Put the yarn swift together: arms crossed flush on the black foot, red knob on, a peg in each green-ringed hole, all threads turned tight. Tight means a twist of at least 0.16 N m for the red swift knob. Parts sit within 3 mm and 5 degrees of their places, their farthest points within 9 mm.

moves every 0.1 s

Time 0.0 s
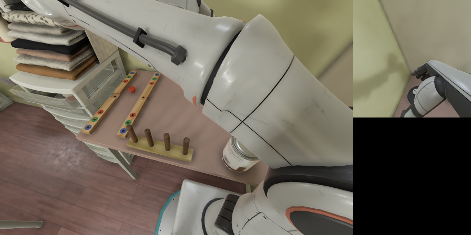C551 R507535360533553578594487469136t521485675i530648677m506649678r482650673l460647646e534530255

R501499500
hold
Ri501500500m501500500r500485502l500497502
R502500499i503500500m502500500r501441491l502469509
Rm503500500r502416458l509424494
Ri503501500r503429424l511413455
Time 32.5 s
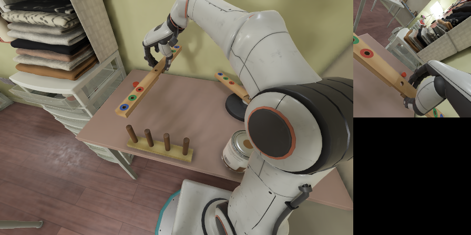C551 R483583394505597525409495541036t522536676i534594678m509594678r486560580l469560572e537533271

R554499480499508499500
R553499480498508499500
R553499480498508499500
R554500482499508499500
R555499484499509499500
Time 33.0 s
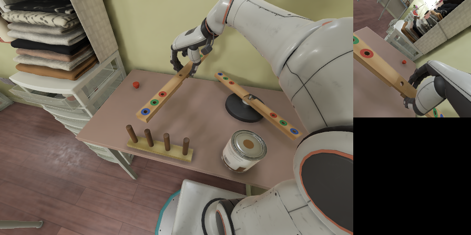C551 R510583385508597523415494553036t522536676i534594678m509594678r486560580l469560572e543530254

R555499486498509499500
R555499489498509499500
R555500492498509499500
R556499495499508499500
R556499498499508499500
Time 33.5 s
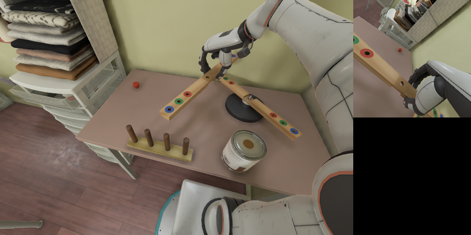C551 R543582379512597521426495567036t522536676i534594678m509594678r486560580l469560572e543530246

R557500500499509499500
R557500502498510500500
R558500504499509500500
R556499506499509499500
R556499506499509499500t504540487i497479494m499481493r500501499
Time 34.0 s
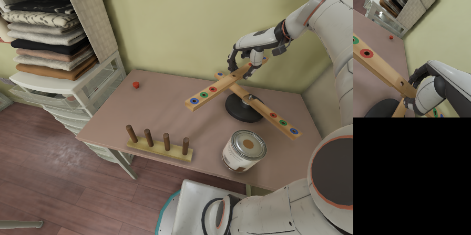C551 R573582380514597517438495578036t522536677i534594678m509594678r486560580l469560572e545530252

R556500506499509499500
R557502505500509499500
R554508505500509499500
R549518505500508500500
R537534504500506500500
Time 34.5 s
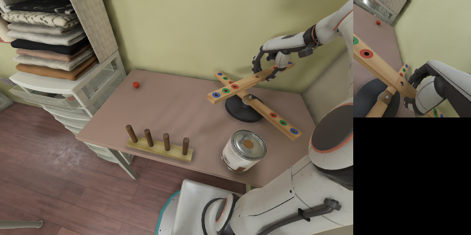C551 R602588383516598514451495587036t522536677i534593678m509594678r486561579l469560572e553531261

R522545502500504499500
R510546500
R502540500
R499530499
R499518499
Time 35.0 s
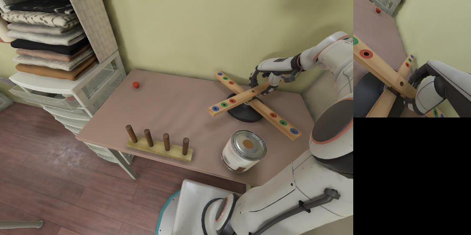C551 R606610383517598513453496588036t522536677i534593678m509594678r486561579l469560572e555532264

R499508499
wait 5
R499499499
hold
hold
R499498499
hold
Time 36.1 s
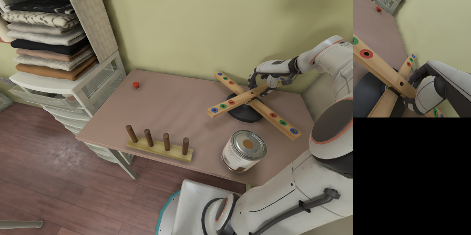C551 R606611383518598514453496588036t522536677i534593678m509594678r486561579l469560572e555532264

hold
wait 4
R501502498500500501500
R501505498
R501506498
R500505499
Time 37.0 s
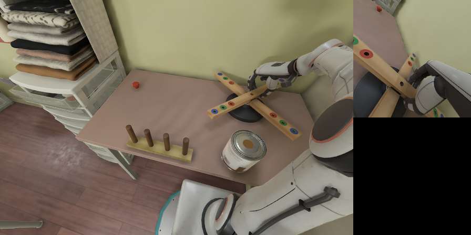C551 R606614383517598514453496588036t522536677i534593678m509594678r486561579l469560572e556532265

R500505499
R500506499
R500505499
R500503499
hold
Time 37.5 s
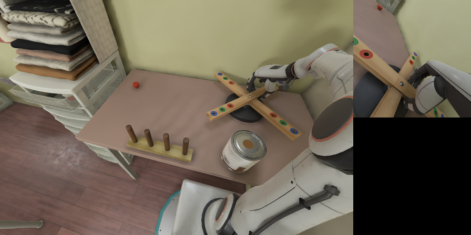C551 R606617383517598514453496588036t522536677i534593678m509594678r486561579l469560572e556532265

R499500498
hold
R500498499
R500498499
R500500499t505540486i496479492m499482493
R499503499
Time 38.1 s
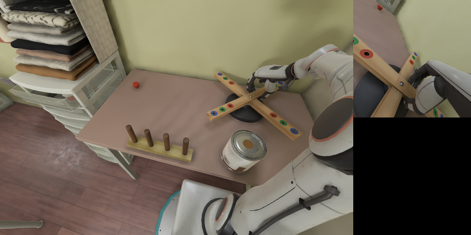C551 R606617383517598514453496588036t522536677i534593678m509594678r486561579l469560572e556532265

R499503499
R500502499
hold
R500499499500501501500
hold
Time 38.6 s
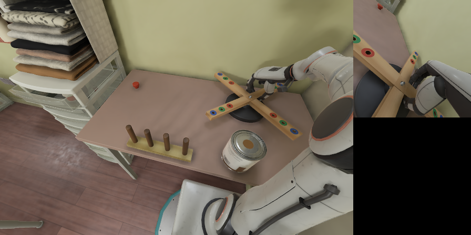C551 R606619383517598514453496588036t522536676i533594678m509594678r486561579l469560572e556533266

hold
R499499499500500500500t503531491i498484495m499486495
R499498499t501511498i500494499m500495499
Rt500499500i500501500m500501500
R500498499500500500500t500499500i500501500
